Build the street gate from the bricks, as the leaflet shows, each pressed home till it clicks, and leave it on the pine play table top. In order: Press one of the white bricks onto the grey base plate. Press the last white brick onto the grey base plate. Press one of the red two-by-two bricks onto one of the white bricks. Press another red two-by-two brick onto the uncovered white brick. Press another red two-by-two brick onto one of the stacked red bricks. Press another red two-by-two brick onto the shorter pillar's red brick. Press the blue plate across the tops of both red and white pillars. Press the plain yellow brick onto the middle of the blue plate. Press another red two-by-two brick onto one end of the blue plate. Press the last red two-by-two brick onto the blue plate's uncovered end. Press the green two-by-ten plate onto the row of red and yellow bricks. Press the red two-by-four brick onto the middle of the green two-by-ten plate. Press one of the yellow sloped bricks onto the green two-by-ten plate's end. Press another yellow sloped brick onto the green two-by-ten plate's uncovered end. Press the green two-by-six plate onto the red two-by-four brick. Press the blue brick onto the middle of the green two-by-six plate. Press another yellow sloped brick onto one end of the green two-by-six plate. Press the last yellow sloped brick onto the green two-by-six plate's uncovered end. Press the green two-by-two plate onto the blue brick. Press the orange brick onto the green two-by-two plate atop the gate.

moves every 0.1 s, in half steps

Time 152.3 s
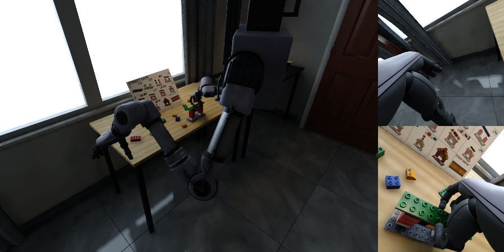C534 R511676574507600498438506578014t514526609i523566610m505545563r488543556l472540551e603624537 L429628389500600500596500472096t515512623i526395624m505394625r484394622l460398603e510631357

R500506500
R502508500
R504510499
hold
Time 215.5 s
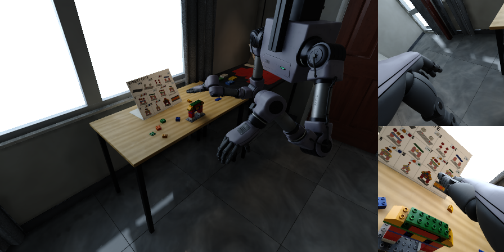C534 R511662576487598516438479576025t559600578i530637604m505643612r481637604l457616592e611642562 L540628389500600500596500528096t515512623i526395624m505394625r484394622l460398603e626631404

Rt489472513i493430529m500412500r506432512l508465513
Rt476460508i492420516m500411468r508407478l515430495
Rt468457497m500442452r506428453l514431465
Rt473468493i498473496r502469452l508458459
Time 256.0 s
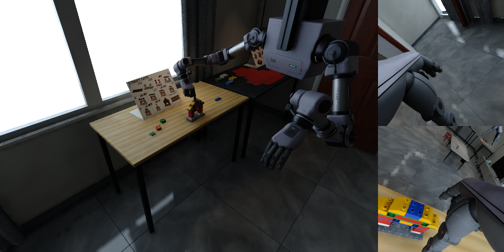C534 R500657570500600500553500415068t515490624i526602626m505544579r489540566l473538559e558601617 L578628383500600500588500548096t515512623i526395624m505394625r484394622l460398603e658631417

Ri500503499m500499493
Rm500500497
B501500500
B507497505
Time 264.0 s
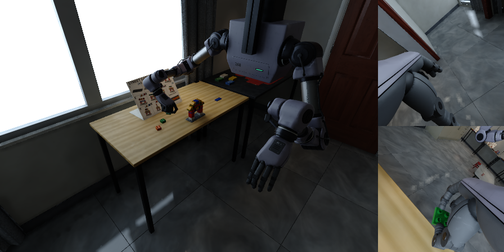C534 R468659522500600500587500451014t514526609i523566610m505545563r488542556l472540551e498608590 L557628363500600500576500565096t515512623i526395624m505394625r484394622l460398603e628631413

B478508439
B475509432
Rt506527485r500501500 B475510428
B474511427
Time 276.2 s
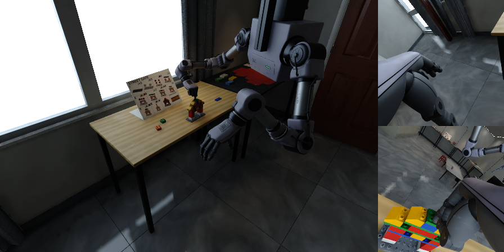C534 R508660575513598484559479422000t521543581i520543623m505544575r489540566l473537560e561609622 L525628393500600500596500528096t515512623i526395624m505394625r484394622l460398603e610632409

R498488500i500504502
R500486500505500505500i500501500
R501486498513500511500i500502501
R503488497518500514500
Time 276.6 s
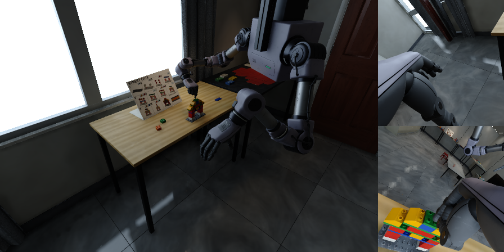C534 R508657575509599488560485421000t521544580i520546624m505544575r489540566l473537560e562606624 L525628393500600500596500528096t515512623i526395624m505394625r484394622l460398603e610631409

R503486497518500514500i500501501
R501488498515500511500
R500492498510500508500
R500498498505500503500
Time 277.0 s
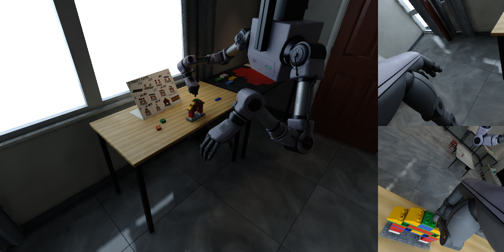C534 R508655575501600499560499420000t521544580i520546624m505544575r489540566l473537560e563603627 L525628393500600500596500528096t515512623i526395624m505394625r484394622l460398603e610631409

hold
hold
Rt500500501i500503501
Rt500501510i501515504m500500508
Rt497488533i503534505m500506527
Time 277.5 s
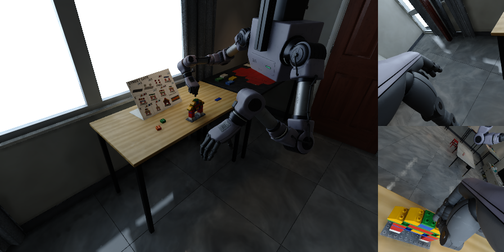C534 R508655575501600500560500420000t521544582i521549625m505543576r489540566l473537560e563603626 L525628393500600500596500528096t515512623i526395624m505394625r484394622l460398603e610631409

Rt495462543i504546503m500532546
Rt495445531i504544498m500554541
Rt497457512m500551522
Rt499475499i502518496m500535505
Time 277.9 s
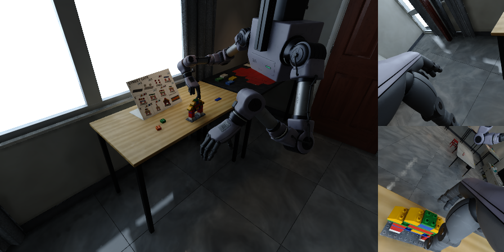C534 R508655575501600500560500420081t516496625i525596627m505590625r489540566l473537560e563603626 L525628393500600500596500528096t515512623i526395624m505394625r484394622l460398603e610631409

Rm500516500
hold
R498500499500502502500t500507501i500499500m500495500
R488504493500510502500t500511501i500495500m500490500
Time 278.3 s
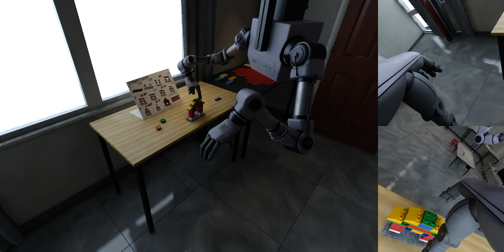C534 R508655575500600500560500420096t515489623i526602625m505605625r489540566l473537560e563603627 L525628393500600500596500528096t515512623i526395624m505394625r484394622l460398603e610631409

R473508484500520500500t500512501i499492500m500488500
R454514472500534500500t500510500i499494499m500490500
R439520462500546500500t500510500m500490500
R427524454500554500500t499506500i500495499m500489500
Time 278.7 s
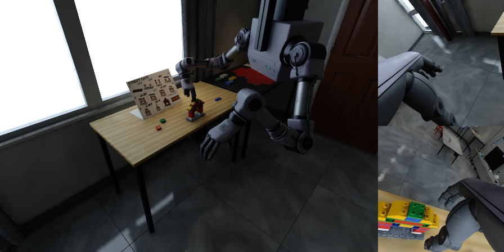C534 R499658569501600500539500408073t516504624i525592626m505590625r489540566l473537560e561612619 L525628393500600500596500528096t515512623i526395624m505394625r484394622l460398603e610632409

R420526452500558500500t499506500i499493500m500495500
R417528449500562502500t500505500i499491500m500495500
R417530449500562502500t500509500i500498500m500497499r500500499l500501499
R419532450500560502500t500499500m500499500r500500501
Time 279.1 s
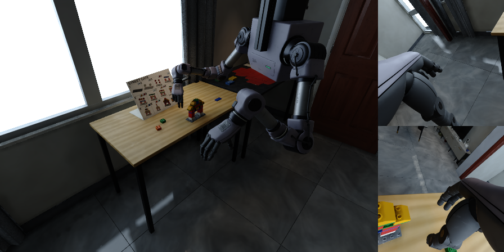C534 R481664558501600499495500400057t515511624i524584626m505583625r489540566l473537560e557625601 L525628393500600500596500528096t515512623i526395624m505394625r484394622l460398603e610632409

R418534453502560501500t500501500i500499500m500499500r500500501
R418536453503562503500t500508500i500495500m500496500r500500499
R418538451501562504500t500499500i500501500m500499500r500500499l500500501
R419540450500560502500t500499500i500499500m500501500
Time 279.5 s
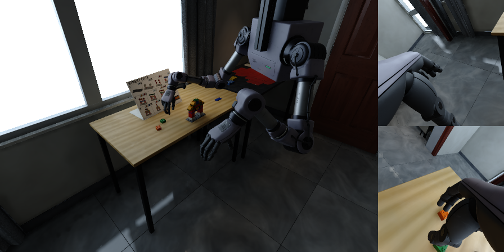C534 R464671548501600499452500412050t515516625i524583626m505580625r489540565l473538559e552632581 L525628393500600500596500528096t515512623i526395624m505394625r484394622l460398603e610632409

R422544452502558501500r500500501
R430546458503552503500t500498500i500498500
R441548463503546503500
R454548472503536503500
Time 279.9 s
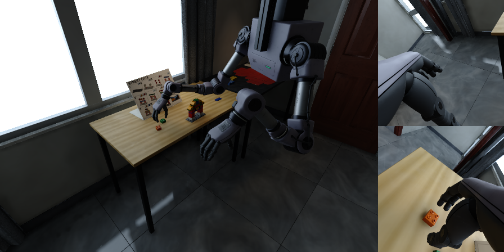C534 R449681538501600499422501438056t515512625i524583626m505582625r489540566l473538560e546633561 L525628393500600500596500528096t515512623i526395624m505394625r484394622l460398603e610632409

R468542481501524504500
R484534492500514502500
R493524498
hold
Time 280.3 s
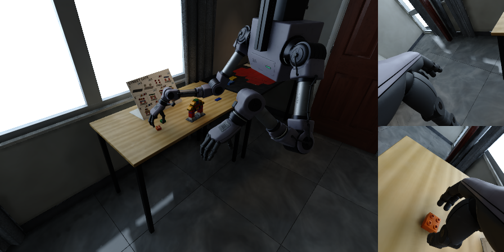C534 R444689535501600499415500447056t515511625i524583626m505582625r489540566l473538560e543631556 L525628393500600500596500528096t515512623i526395624m505394625r484394622l460398603e610631409

hold
hold
R500516500t500502500i500498500m500498500
R500530500t500504500i500496500m500496500
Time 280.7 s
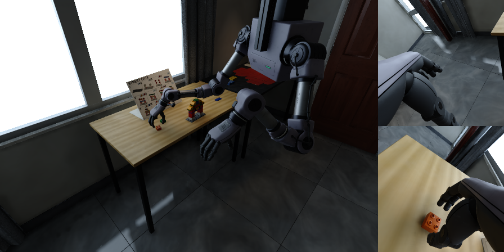C534 R444690535500600500415500447056t515511625i524582626m505582625r489540566l473538560e543631555 L525628393500600500596500528096t515512623i526395624m505394625r484394622l460398603e610631409

R500530500500502502500i500496500m500496500
R498522500t500506500r500500499l500500499
R500514502t501520497i499491499m500491498r500500497l500500498
Rt500501500i500497500m500497500r500500499l500499500
